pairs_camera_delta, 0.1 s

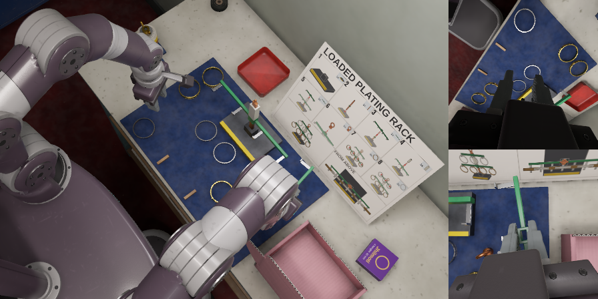R 173 108 1310, 39 -13 91, 73 64 -22, 16. L -167 -124 1250, 0 34 94, 39 -87 31, 32. Base. Camera 1387, 1 -34 -94

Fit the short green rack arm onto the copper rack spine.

R: position x=+0 y=-16 z=-44 rotation rx=+0.4 ry=-2.9 rz=-9.0 grip=-16 | L: position x=+0 y=+0 z=+0 rotation rx=+0.1 ry=+0.0 rz=+0.0 | base forward=+0 left=+0 turn_left=+0.0
